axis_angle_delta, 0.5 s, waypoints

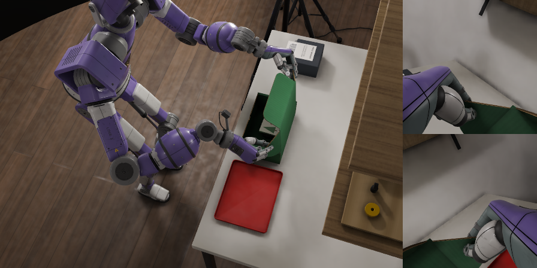R 621 -151 186, 63 59 -50, 68 -73 0, 0, tips 13 40 123, 17 51 125, 6 44 63, -10 42 56. L 621 152 185, 63 -60 -50, -69 -72 -1, 0, tips 14 -42 123, 16 -55 125, 6 -44 63, -10 -42 56. Base. Camera 786 -908 1654, -24 44 -87, 94 34 -9

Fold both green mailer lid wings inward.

right position: -2.4 2.8 -0.3; rotation: 0.02 0.02 -1.00 13.1; gripper: 0.0; thumb: 0.7 1.4 -0.5; index: 0.2 -1.5 -0.6; middle: 0.0 0.0 0.0; ring: 0.0 0.1 -0.1
left position: -2.4 -2.9 -0.1; rotation: -0.02 0.01 1.00 13.4; thumb: 0.4 -1.2 -0.5; index: 0.3 1.5 -0.6; middle: 0.0 0.0 0.0; ring: 0.0 0.0 0.1
base: 0.0 0.0 0.0
